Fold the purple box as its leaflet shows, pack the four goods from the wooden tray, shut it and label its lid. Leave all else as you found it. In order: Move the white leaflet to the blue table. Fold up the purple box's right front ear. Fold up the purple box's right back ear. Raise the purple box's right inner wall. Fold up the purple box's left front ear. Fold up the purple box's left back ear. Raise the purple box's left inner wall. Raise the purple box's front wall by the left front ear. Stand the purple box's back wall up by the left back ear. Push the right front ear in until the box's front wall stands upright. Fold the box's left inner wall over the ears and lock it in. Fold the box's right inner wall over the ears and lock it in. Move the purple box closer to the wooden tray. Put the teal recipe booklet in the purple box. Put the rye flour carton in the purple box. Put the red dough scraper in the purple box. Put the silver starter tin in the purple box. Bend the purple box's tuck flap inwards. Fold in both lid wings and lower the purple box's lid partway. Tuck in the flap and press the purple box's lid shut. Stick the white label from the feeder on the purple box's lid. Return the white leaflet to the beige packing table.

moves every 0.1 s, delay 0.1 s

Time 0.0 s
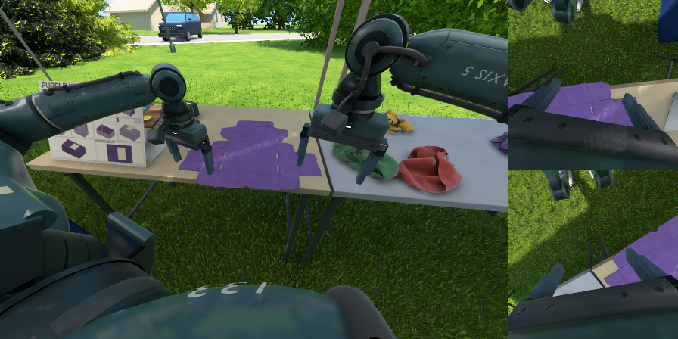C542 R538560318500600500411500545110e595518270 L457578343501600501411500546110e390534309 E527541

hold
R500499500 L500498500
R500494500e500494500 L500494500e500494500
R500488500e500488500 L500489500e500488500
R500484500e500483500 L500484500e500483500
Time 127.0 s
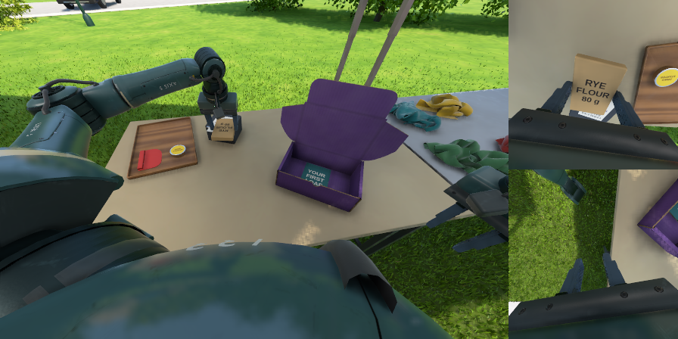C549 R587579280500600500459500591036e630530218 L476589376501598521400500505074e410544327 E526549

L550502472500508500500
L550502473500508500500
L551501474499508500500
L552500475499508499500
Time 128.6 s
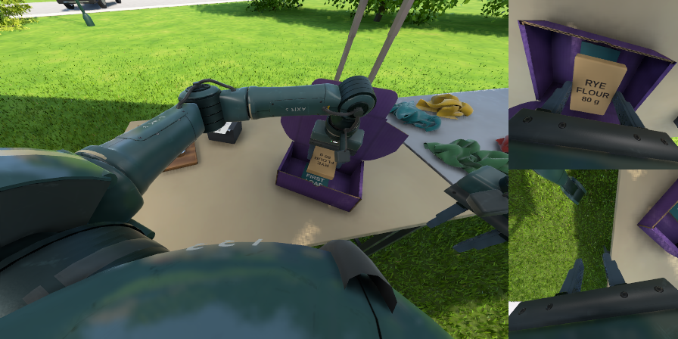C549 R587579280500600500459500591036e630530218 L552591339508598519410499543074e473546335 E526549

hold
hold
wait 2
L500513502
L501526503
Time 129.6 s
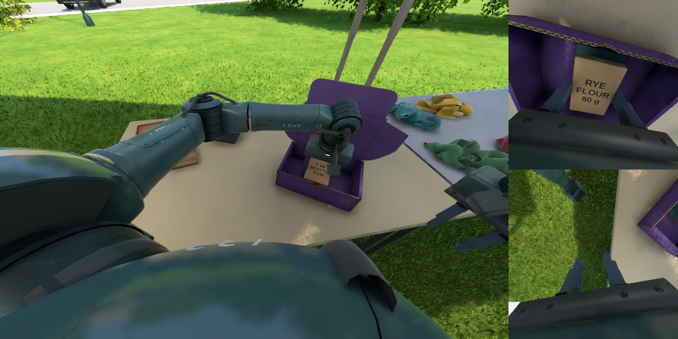C549 R587579280500600500459500591036e630530218 L552605341509598519410500543074e472552334 E526549

L500518500
L500512500500500500513
L500506500
L500502500
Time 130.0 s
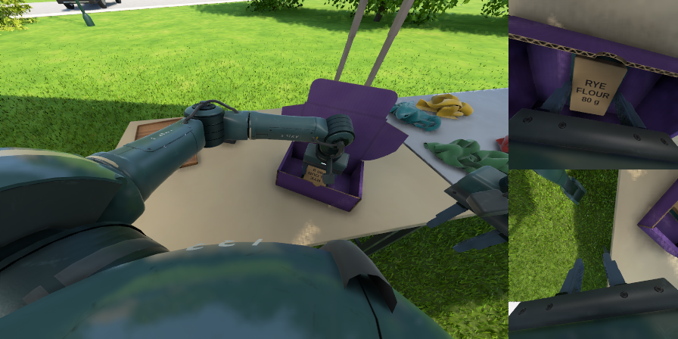C549 R587579280500600500459500591036e630530218 L553612341509598519410499544080e472555333 E526549

hold
hold
hold
L499478498
L498456497500499500460
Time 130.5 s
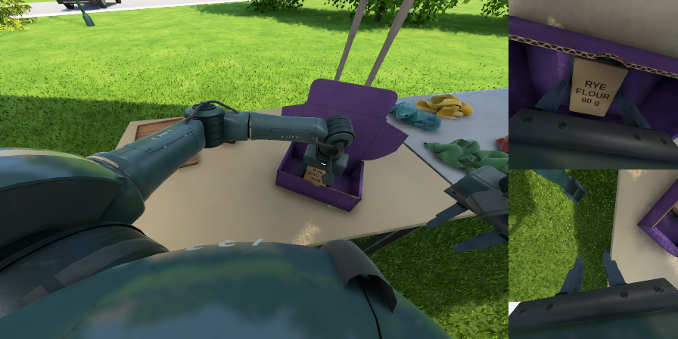C549 R587579280500600500459500591036e630530218 L552611341508598519410499544087e472555333 E526549

L495450498500499500460
L488458499499499500460
L471475503498496500460
L454491507498493500465
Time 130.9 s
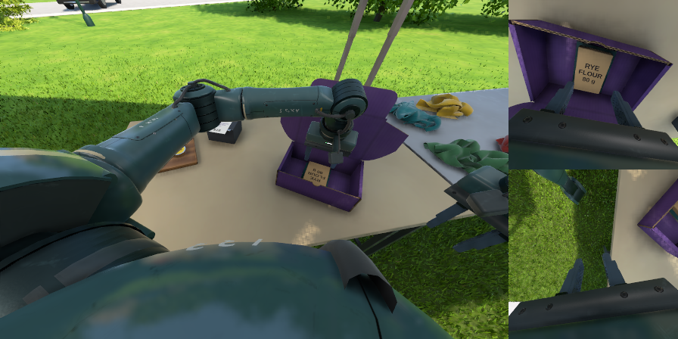C549 R587579280500600500459500591036e630530218 L548591340509598519409500542063e470546336 E526549

L445499509498493500500e448504506
L444501509498493501500e447505502
L444501509497492501500e448504498
L444501509497492501500
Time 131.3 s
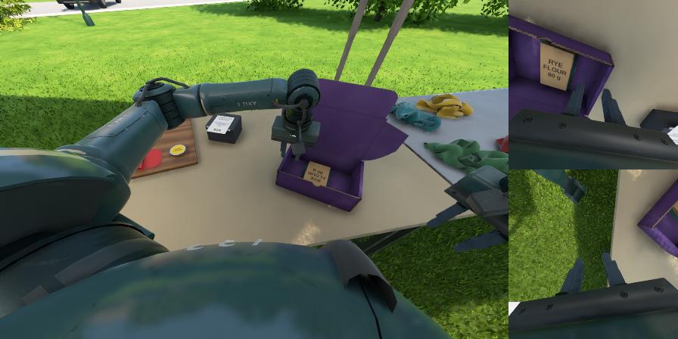C549 R587579280500600500459500591036e630530218 L524591344507598517405501532032e449547338 E526549

L443501510498492500500
L443501510498492500500
L444501509498493501500
L444501509498493501500
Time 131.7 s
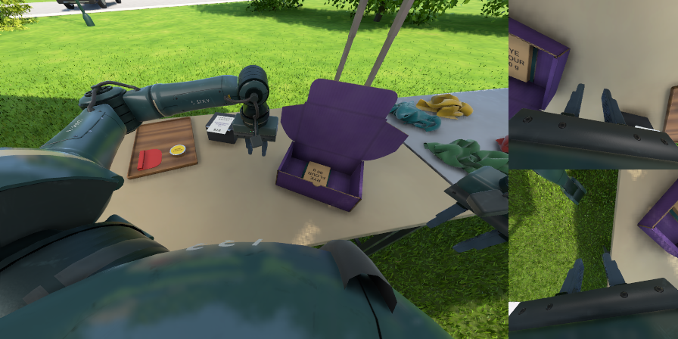C549 R587579280500600500459500591036e630530218 L496591349504599514402502519032e419546332 E526549

L444501509497492501500
L444501509498492501500
L444501509498492501500
L444501510498492500500
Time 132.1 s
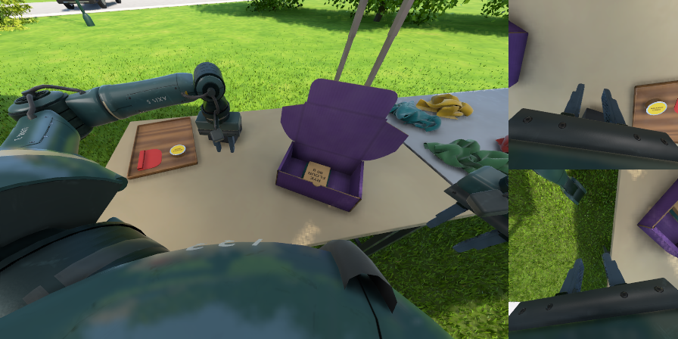C549 R587579280500600500459500591036e630530218 L474591352502599511400501508032e404545323 E526549

L443500510498493500500
L443501509498493501500
L444501509498492501500
L444501509498492501500
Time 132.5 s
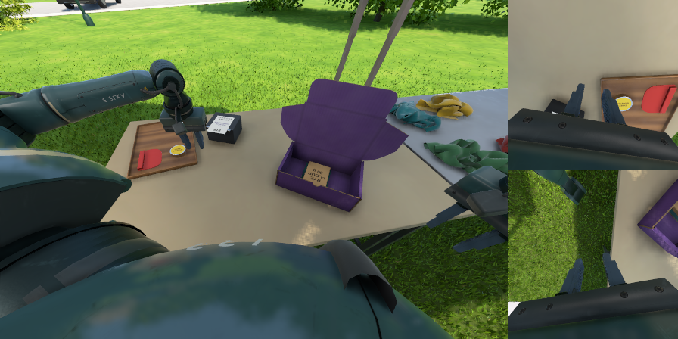C549 R587579280500600500459500591036e630530218 L449592357501600508400501496032e389540309 E526549

L444500509498493500500
L444500509498492500500
L444501509498492501500
L444502509498492501500
